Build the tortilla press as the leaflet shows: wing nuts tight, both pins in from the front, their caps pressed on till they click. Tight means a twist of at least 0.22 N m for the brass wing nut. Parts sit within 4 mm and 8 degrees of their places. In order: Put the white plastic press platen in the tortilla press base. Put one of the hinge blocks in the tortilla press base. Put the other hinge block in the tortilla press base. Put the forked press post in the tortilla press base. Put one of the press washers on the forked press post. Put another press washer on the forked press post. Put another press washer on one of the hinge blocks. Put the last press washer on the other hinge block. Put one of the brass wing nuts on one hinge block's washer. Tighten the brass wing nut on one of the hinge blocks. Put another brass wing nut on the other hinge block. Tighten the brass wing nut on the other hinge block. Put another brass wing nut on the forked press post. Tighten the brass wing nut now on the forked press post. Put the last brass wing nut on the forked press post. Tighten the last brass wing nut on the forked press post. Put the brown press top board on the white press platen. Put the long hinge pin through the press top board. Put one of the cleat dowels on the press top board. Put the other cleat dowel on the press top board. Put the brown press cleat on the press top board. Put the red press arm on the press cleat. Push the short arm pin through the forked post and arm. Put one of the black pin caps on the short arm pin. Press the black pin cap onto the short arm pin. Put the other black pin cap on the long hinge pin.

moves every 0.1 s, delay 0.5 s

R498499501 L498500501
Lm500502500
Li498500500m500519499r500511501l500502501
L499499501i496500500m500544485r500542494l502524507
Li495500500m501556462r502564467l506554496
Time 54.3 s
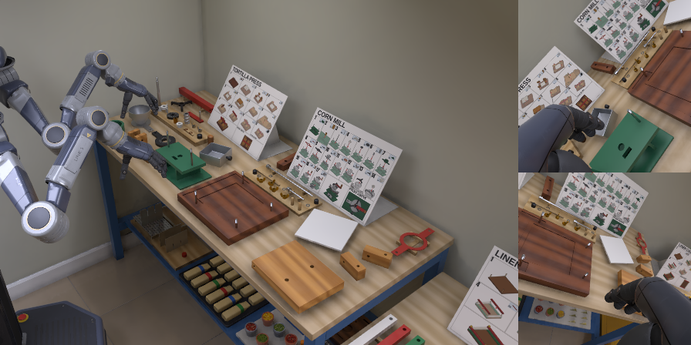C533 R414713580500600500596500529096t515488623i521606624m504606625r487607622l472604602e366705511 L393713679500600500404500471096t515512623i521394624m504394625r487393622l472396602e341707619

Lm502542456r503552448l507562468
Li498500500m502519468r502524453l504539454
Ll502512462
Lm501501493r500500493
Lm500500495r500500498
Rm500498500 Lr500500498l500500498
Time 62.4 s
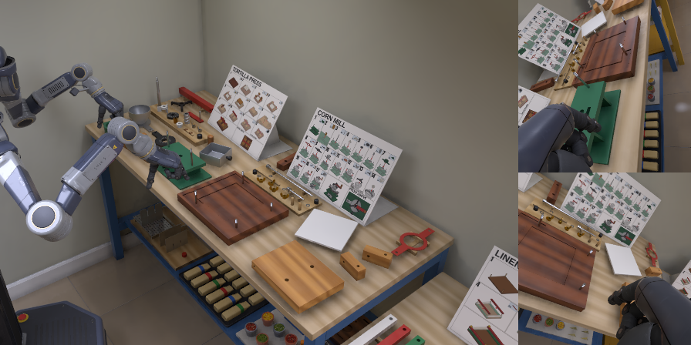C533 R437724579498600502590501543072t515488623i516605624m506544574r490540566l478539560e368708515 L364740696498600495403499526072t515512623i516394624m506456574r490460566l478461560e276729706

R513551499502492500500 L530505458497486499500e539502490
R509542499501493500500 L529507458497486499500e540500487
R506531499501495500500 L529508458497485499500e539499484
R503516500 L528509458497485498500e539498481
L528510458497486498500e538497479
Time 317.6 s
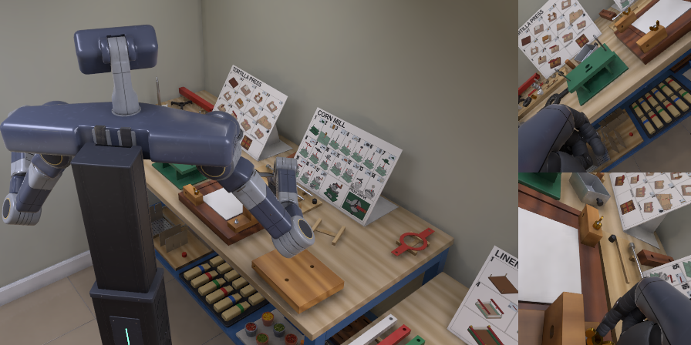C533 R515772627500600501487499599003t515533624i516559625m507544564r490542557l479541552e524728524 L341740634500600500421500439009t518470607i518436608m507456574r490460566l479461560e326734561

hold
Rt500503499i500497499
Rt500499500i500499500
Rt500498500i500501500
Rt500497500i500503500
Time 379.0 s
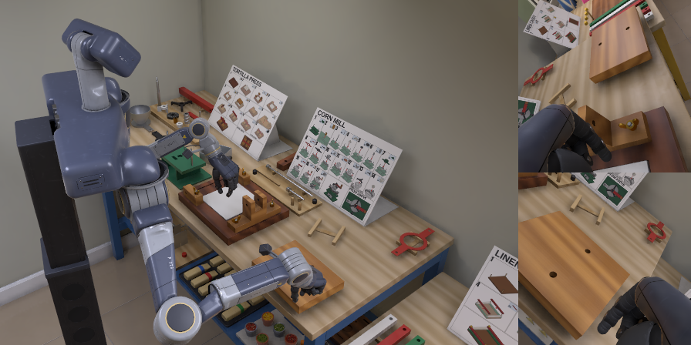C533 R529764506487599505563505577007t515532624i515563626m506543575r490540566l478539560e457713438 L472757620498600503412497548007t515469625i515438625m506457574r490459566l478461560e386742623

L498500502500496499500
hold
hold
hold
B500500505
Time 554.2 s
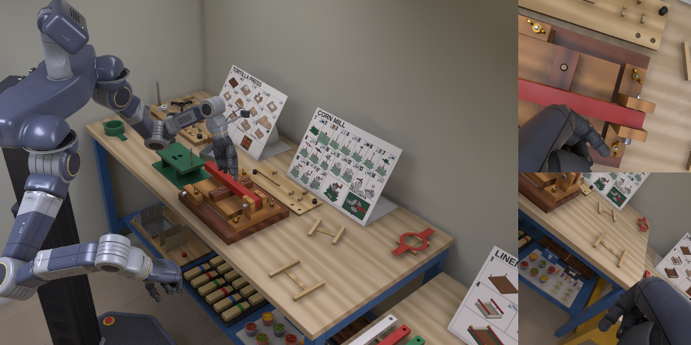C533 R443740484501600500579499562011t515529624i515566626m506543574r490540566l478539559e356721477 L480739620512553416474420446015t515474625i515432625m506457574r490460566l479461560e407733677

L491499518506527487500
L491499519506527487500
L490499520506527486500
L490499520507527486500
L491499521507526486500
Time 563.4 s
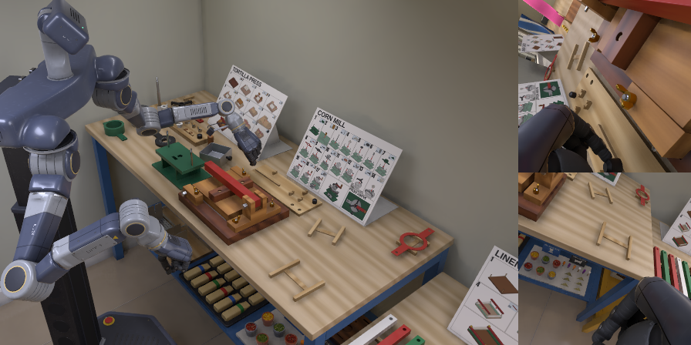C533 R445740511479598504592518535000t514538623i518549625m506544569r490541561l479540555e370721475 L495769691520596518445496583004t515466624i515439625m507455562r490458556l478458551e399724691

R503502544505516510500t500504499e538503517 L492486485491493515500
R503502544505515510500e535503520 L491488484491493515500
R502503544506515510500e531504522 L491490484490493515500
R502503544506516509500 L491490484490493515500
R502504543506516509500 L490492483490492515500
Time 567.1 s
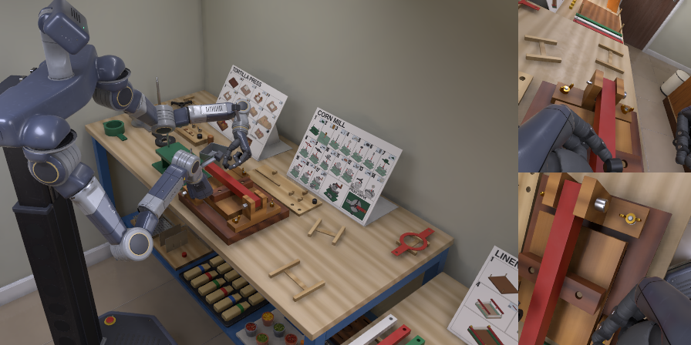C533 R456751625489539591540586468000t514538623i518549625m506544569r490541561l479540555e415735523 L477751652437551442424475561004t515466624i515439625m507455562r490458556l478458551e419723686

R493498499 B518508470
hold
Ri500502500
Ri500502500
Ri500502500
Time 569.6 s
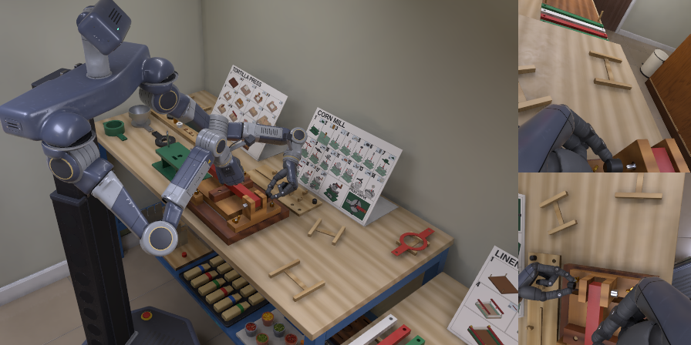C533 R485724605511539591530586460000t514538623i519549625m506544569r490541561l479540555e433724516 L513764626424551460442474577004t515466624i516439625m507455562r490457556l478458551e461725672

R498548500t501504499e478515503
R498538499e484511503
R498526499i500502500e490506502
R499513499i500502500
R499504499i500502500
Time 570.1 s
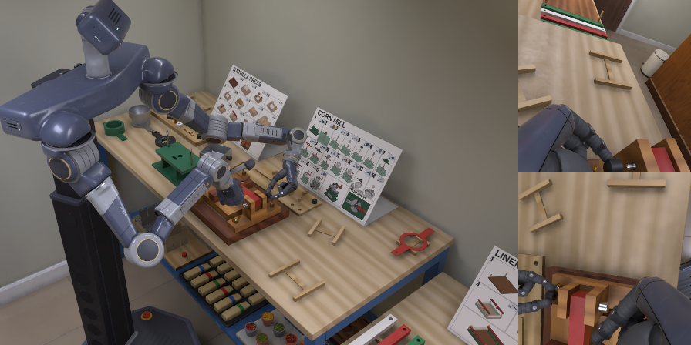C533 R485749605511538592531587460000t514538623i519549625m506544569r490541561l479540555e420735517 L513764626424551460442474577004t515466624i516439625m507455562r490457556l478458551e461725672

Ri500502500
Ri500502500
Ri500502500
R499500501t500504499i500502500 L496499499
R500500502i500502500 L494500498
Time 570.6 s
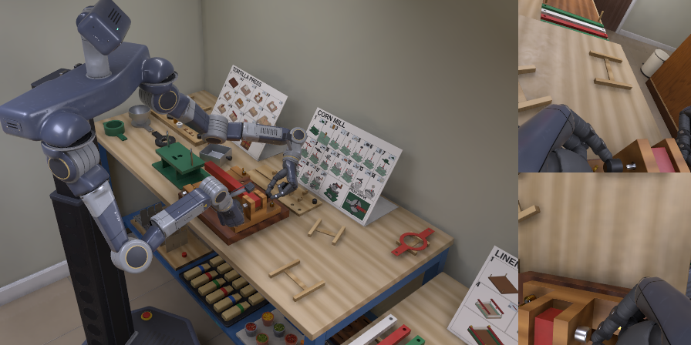C533 R485764605511538592531586460000t515538623i519549625m506544569r490541561l479540555e414738517 L513764626424551460442474577004t515466624i516439625m507455562r490457556l478458551e461725672

R501500502i500502500 L494500497499500501500
Ri500502500 L494499497
Ri500502500 L495499496
Ri500502500 L494499496
Ri500502500 L494499496
Ri500502500 L494499496
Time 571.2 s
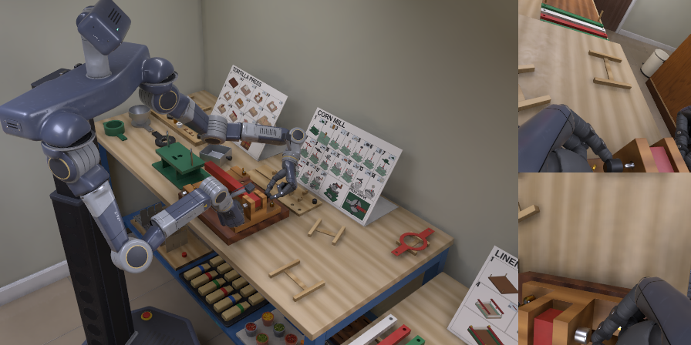C533 R486764605511539592531586460000t514538623i519549625m506544569r490541561l479540555e415738518 L512764626424551460442474577004t515466624i516439625m507455562r490457556l478458551e460726672

Ri500502500 L494499496
Ri500502500 L495499497
Ri500502500
R499499499 L499499500500500500500
L499500500t504484495i503516495
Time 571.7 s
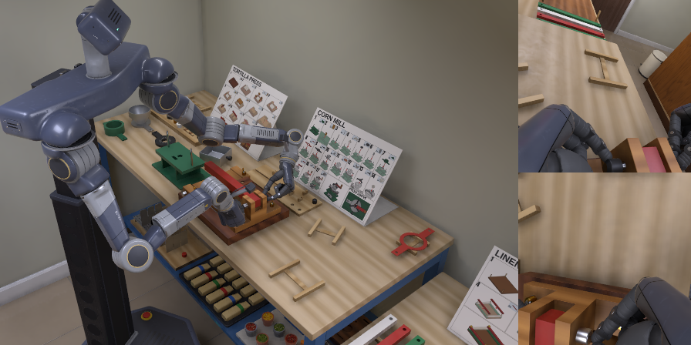C533 R486764605511539592530586460000t514538623i519549625m506544569r490541561l479540555e415738518 L509764624424550459442474577004t515466624i516439625m507455562r490457556l478458551e457728672

R499500500i500502500
hold
Ri500503500 L498499499
Ri500503500
Ri500503500
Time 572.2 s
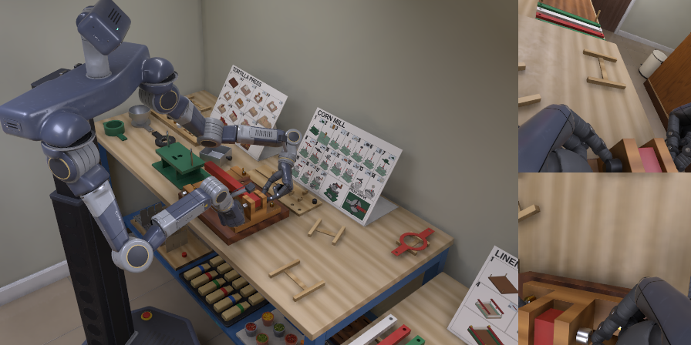C533 R486764605511539592530586460000t514538623i519549625m506544569r490541561l479540555e415738518 L509764623424550459442474577004t514466624i516439625m507455562r490457556l478458551e457728672

R499499500i500503500 Lt501492498i500508498
Ri500502500 Lt500501500i500499500
Ri500502500 Lt500502500i500498500
Ri500502500 Lt500503500i500497500
Lt500503500i500497500
R499500500 Lt500503500i500497500
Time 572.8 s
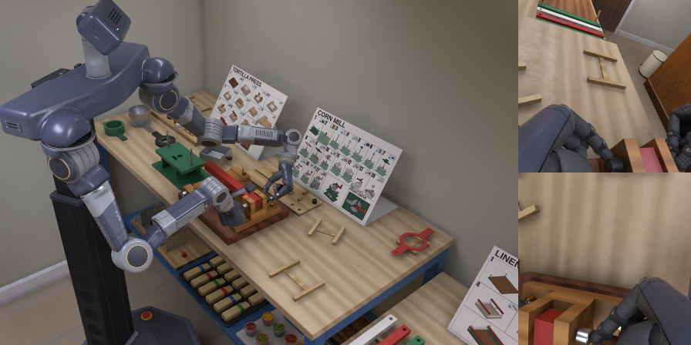C533 R486765605511539592530586460000t514538623i519549625m506544569r490541561l479540555e415738518 L509764623424550459442474577004t515466624i517439625m507455562r490457556l478458551e457728672

Lt500503500i500499500m500501504r500502503l500501503
Li499499500m500502507r500503504
Lm500502508r500502506l501502506
Lt500501500m500501507l500501503
L503499504m500500502r500500503l500500503
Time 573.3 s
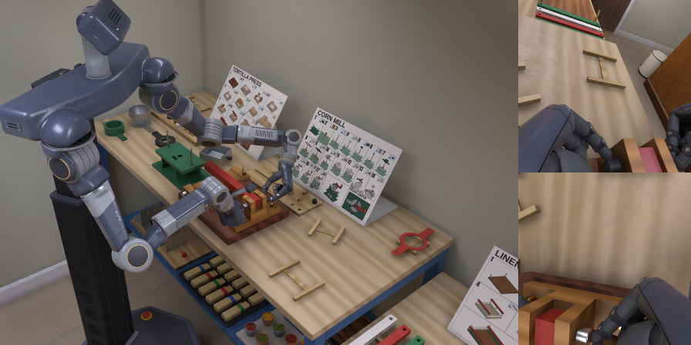C533 R486764605511539592530586460000t514538623i519549625m506544569r490541561l479540555e415738518 L508764623424550459442474577010t515470624i516435626m507455562r490457556l478458551e457728672

Ri500503500 L508498510m499500502r500500502l500500502
Ri500503500 L504497513m499500502r500500502
Ri500502500 L494495513r500500502
Ri500502500 L490495509m500499502r500500502l500500501
Ri500502500 L493497503
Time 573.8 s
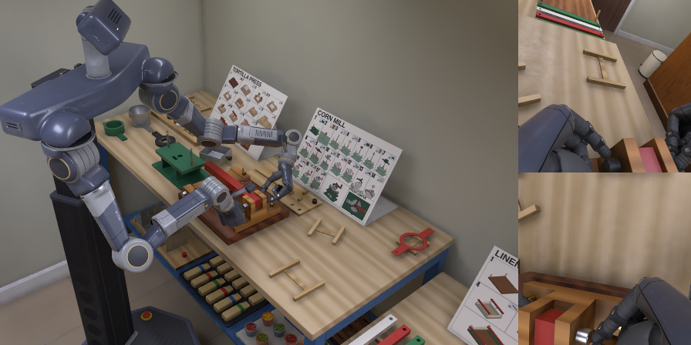C533 R486765606511539592530586460000t514538623i519549625m506544569r490541561l479540555e415738518 L509764624424550459442474577012t515472624i515433626m507458571r490460562l478460556e457728672

Ri500500499
Ri500500499 Li500504499l501501501
Ri500500499 Li500505499
R500499501i500500499 L497499499
R501499503i500501499 L495499497i500505499
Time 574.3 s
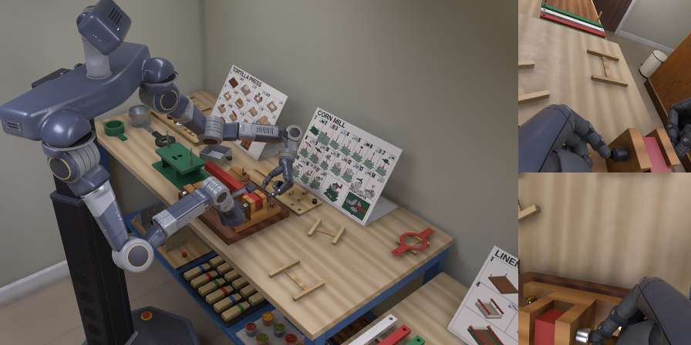C533 R486765606511539592530586460000t514538623i519549625m506544569r490541561l479540555e415738518 L509762629424550459441474577014t515473624i515431626m506457574r490460565l478460558e456727674

R502498504t500503499i500501499 L494500495i501506499
R503498504 L493500495
R504497503 L493499495i501507499
R504497503i501501500 L492499495
R504497504i501502500 Li501508498
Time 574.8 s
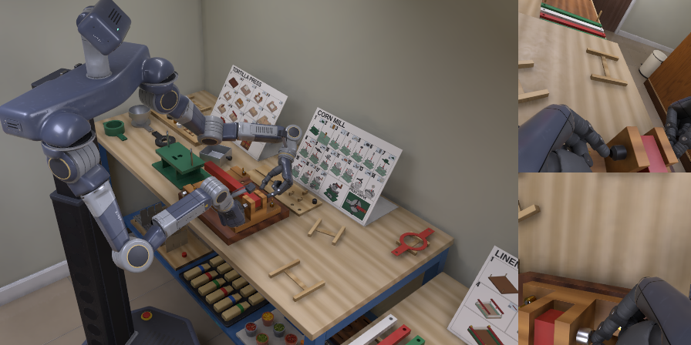C533 R486765606511539592530586460000t514538623i518548625m506544569r490541561l479540555e416738518 L509762629424551459441474577014t515473624i514431626m506457574r490460566l479461560e456727674

R504497504i501502500 L492499496i502509498
R504497504i500502500 L491499495
R505497505i500502500 Li502510498
Li502511498
Rt501507498i501499499 L491499495499503501500
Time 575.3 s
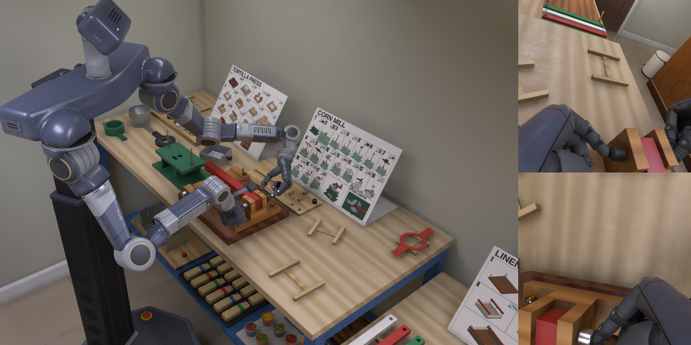C533 R486765606510539591530586459000t514537623i518548624m506544569r490541561l479540555e417737519 L508762628425551458440474576014t515473624i514430626m506457574r490460566l479461560e455728673

Rt502515495i502492495m500500499r500501499l500500499 Li502512498
Rt503520493i503487493m500500497r500501498l500501498
Rr500500497 Li502513498
R505496504t503518494i502486493m500500497r499501497l500501498
R502496502m500501498l500501498 L492499496i503514498
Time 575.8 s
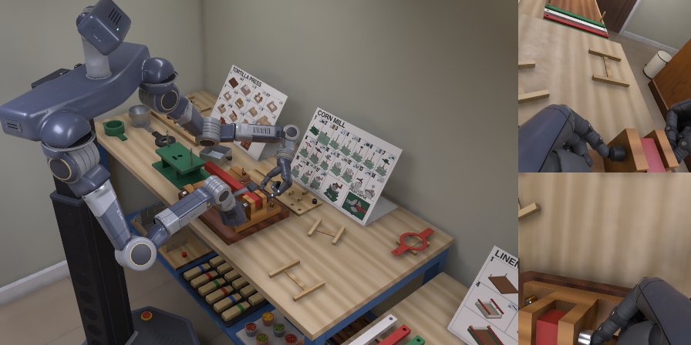C533 R487765607510540591530586459000t514537623i518547624m506544569r490541561l479540555e417737519 L508763628426552458439474575014t515473624i514431625m506457574r490460566l479461560e454728673

R500497502t505517495i504484493m500501498r500501498 L493499497
R499498501t505517495m500501498r500501498 L494499498i503514497
R498498499t505517494l500500499 L495498499
R496498498 L495498499
R494496496t504507498i502491497m500501497r500501498l500501498 L498496501
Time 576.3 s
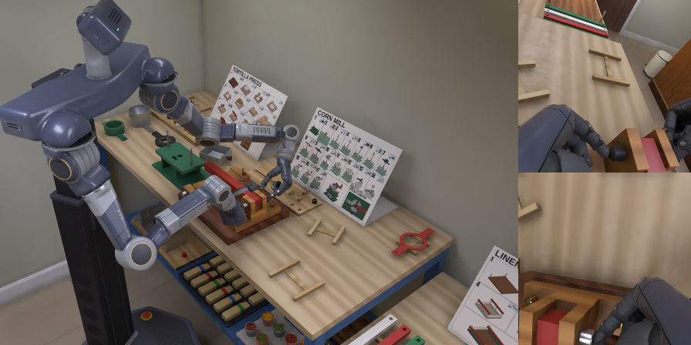C533 R487765607510539591530586459000t511541623i517549624m506544565r490542558l478541552e417737519 L508763628425552458439474575013t515473624i514432626m506457574r490460566l479461560e455728673

R492489493t503502499i501498499m500500499r500501500l500500499 L504490504
R492484489i501498499m500499502r500499502l501499502 L510483507i502512496
R494482489i501498499m500499505r500498504l501498503 L513483508i499498500
R496485490t502503498i501498499m500499505l501499503 L513486507i498490502
R498491494t502502499r500499502l500499502 L508492503i498489503
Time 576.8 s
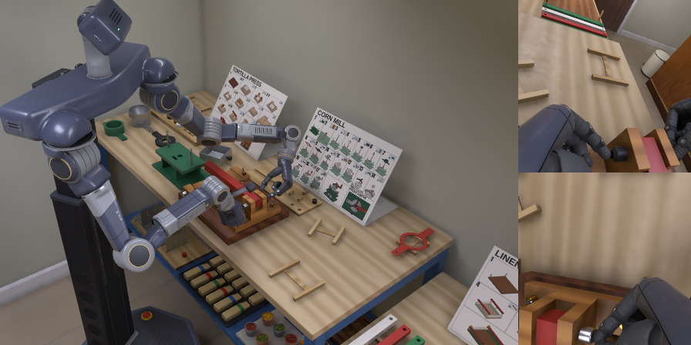C533 R486764606511539592531586460000t511542623i517550625m506545562r490543555l478542551e415738518 L509763629424551459441474576012t515473624i515434626m506457574r490460566l479461560e456728673

Rm500500502r500500502l500500502
hold
hold
hold
L499499500
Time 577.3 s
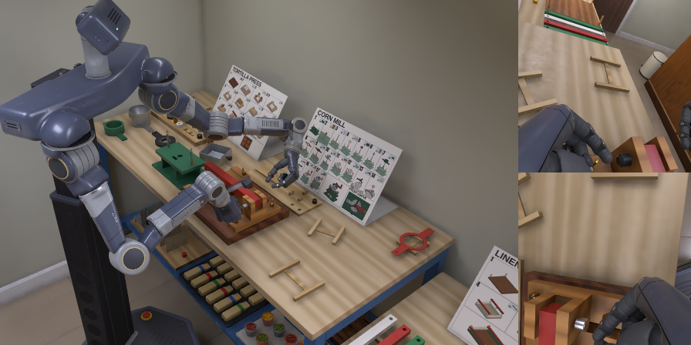C533 R483757601511539592530586460000t513541623i518551625m506544567r490541559l479541553e413738516 L515756632424551459442474577011t515473624i516437625m506457574r490460566l479461560e463722674

L503498501502502496500t500502500i500498500
L506498502505504492500
L509497502507506488500
L511497502508508486500
L512497503508508485500
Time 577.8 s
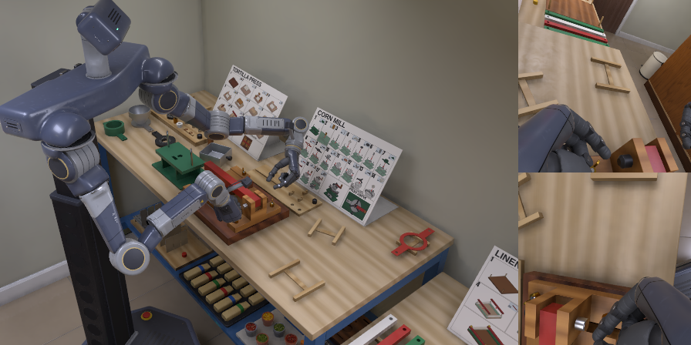C533 R483756601511539592531586460000t513541623i518551625m506544568r490542560l478541555e413738516 L515756632424551459442474577012t515473624i515434626m506457574r490460566l479461560e463722674

L512498504507508484500
L511499504507508485500
L511499503507507485500
L511499503507507484500e501494505
L511500504506508484500
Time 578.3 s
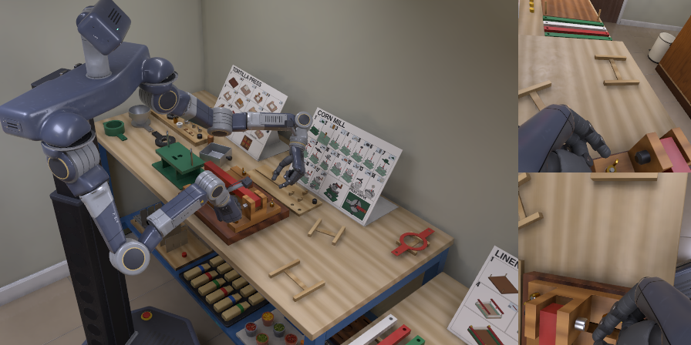C533 R483757601511539592530586460000t513541623i518551625m506544568r490542560l478541555e413738516 L521756634433570475446477581015t515474624i515433626m506457574r490460566l479461560e466718675

L510500504505508484500
L510501503505508484500
L510502503505507484500
L510503503505507484500
L509504504505508484500
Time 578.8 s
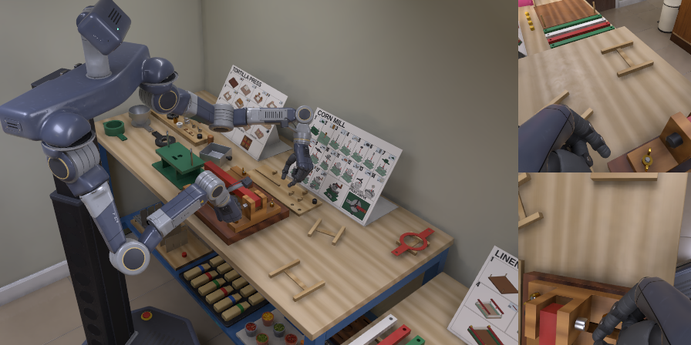C533 R483757601511539592530586460000t513541623i518551625m506544568r490542560l478541555e413738516 L529757637455589494452482586015t515474624i515433626m506457574r490460566l479461560e467715677

L509505504504508483500
L509506504504508483500
L509506503503508483500
L508506504503507483500e488508503
L508508504503507484500
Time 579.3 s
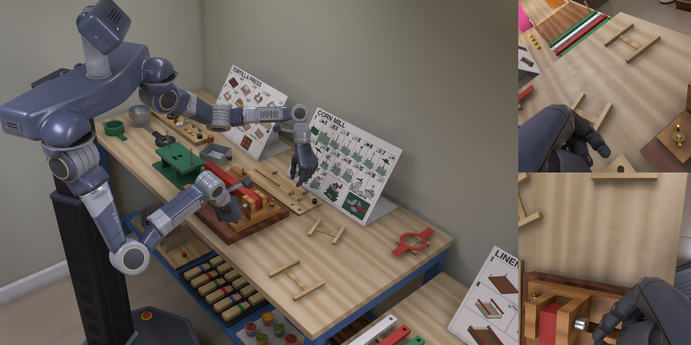C533 R483757601511539592530586460000t513541623i518551625m506544568r490542560l478541555e413738516 L536759640483598507460487591015t515474624i515433626m506457574r490460566l479461560e464717678

L507509504502508484500
L507510503502508483500
L507510504502508483500
L506510504501508483500
L506511504500508483500
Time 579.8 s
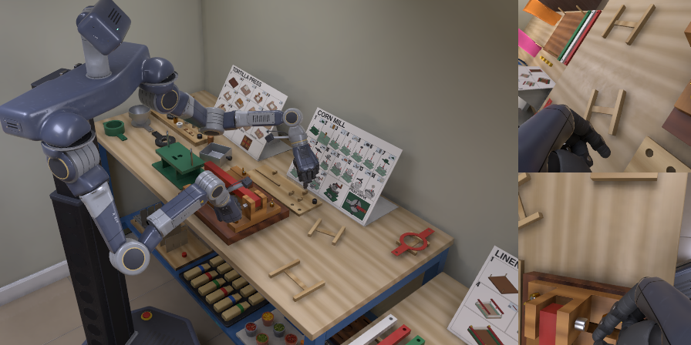C533 R483757601511539592530586460000t513541623i518551625m506544568r490542560l478541555e413738516 L543763643516598513471492595015t515474624i515433626m506457574r490460566l479461560e457722680

L506512504500507483500
L506512504500507483500
L505512504501508484500
L504511503501507486500
L502507502500504490500
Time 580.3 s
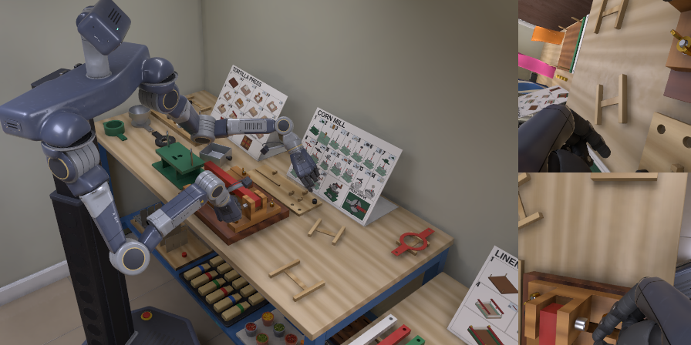C533 R483757601511539592530586460000t513541623i518551625m506544568r490542560l478541555e413738516 L549769645547587510484497599015t515474624i515433626m506457574r490460566l479461560e448729677

L500503501500502495500
L499500500500501498500
L499499499
hold
L499501499
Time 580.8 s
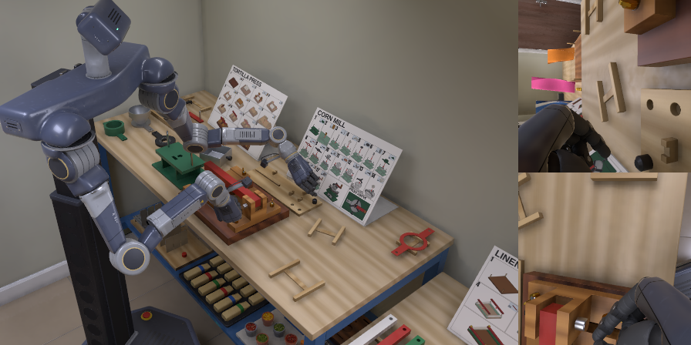C533 R483757601511539592530586460000t513541623i518551625m506544568r490542560l478541555e413738516 L553774647570572504495500600015t515474624i515433626m506457574r490460566l479461560e442735672

L499509499
L499518499e503500498
L499521499
L499518499
L498510499
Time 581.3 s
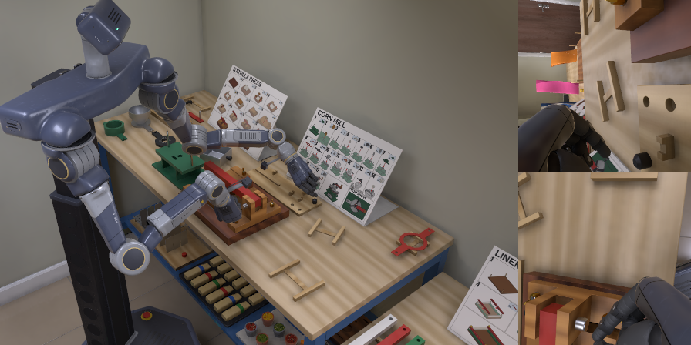C533 R483757601511539592530586460000t513541623i518551625m506544568r490542560l478541555e413738516 L553775647571571503496500600015t515474624i515433626m506457574r490460566l479461560e442736671

hold
L499499500
hold
hold
hold
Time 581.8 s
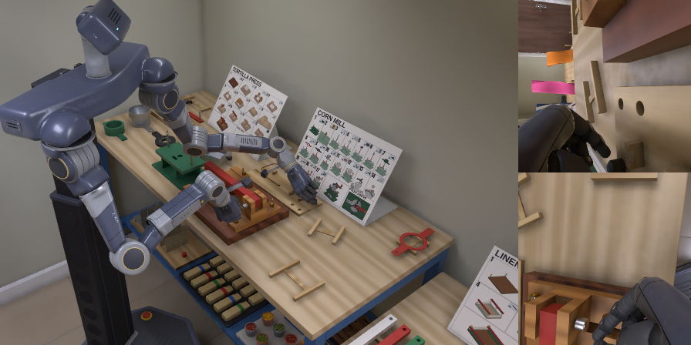C533 R483757601511539592530586460000t513541623i518551625m506544568r490542560l478541555e413738516 L553784646571571503496500600015t515474624i515433626m506457574r490460566l479461560e443736669

hold
Lt500495500i500505500
hold
Lt500495500i500506500
Lt500496500i500506500
Lt500496500i500506500
Lt500499500i500502500
Lt501493498i501507497m500500499r500500499l500500499
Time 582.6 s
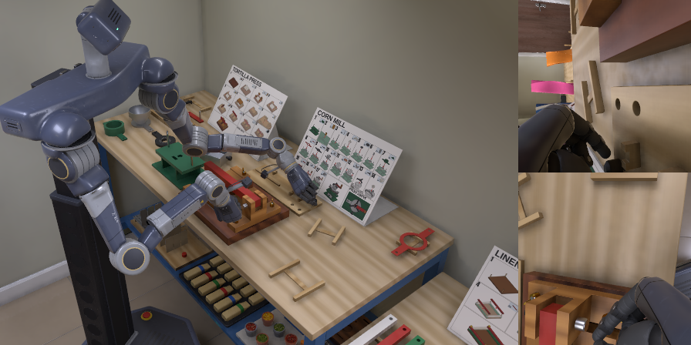C533 R483757601511539592530586460000t513541623i518551625m506544568r490542560l478541555e413738516 L553784647571571503496500600010t515471624i515436626m506457574r490460566l479461560e443736669

Lt501487496i502513495m500500497r500500497l500500497
Lt502482494i503517493
Li503516494m500500497r500500497
Li503517494m500500497r500500497l501499497
Lm500500497
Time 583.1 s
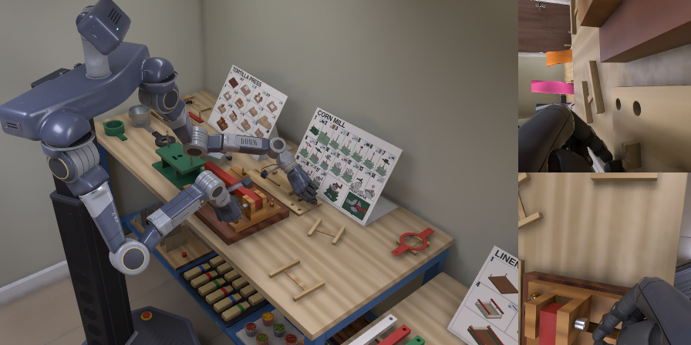C533 R483757601511539592530586460000t513541623i518551625m506544568r490542560l478541555e413738516 L553784647571571503496500600006t515469625i515440626m506457574r490460566l479461559e443736669

Lm500500497r500500497
Lm500500497r500500497l500500498
hold
Re506495492 Lm500500497r499499497l500500498
Re513487483
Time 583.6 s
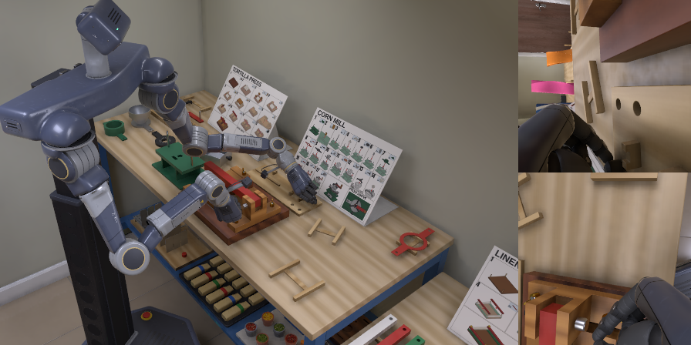C533 R483757601511539592530586460000t513541623i518551625m506544568r490542560l478541555e413738516 L553784647571571503496500600004t515468624i516441625m506456569r491460561l479460555e443736669

Re518481478 Lm500500497l500499499
Re519477477
Re520475478 Lm500499498r500498499l500499499
Re521472480
Re521469482
R499499500e521467484
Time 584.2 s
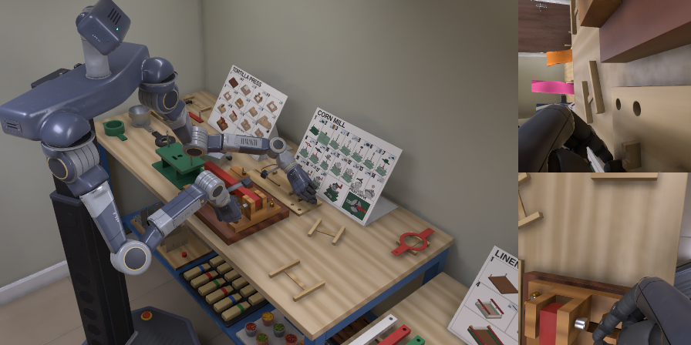C533 R483756601511539592531586460000t513541623i518551625m506544568r490542560l478541555e418734510 L553784647571571503496500600004t515468624i516441625m506456565r490459557l479460552e443736669

Re522465487
Re521464490
Re516471494
hold
hold
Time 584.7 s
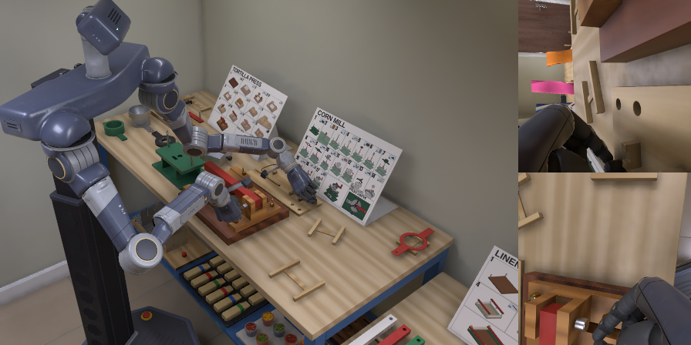C533 R483757601511539592530586460000t513541623i518551625m506544568r490542560l478541555e429718499 L553784647571571503496500600005t515468624i516441625m506455563r490457556l478459551e443736669

R498498499
R498491499
R499482499e505489498
R499473499
R499469500 Lt503483494l500499500
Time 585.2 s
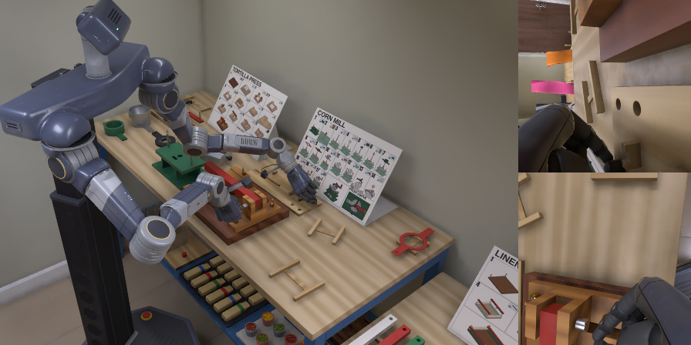C533 R483757601511539592530586460000t513541623i518551625m506544568r490542560l478541555e435707497 L553784647571571503496500600005t515468624i516441625m506455563r490457556l478459551e443736669

R499474500
R498482500
R498490500
hold
hold
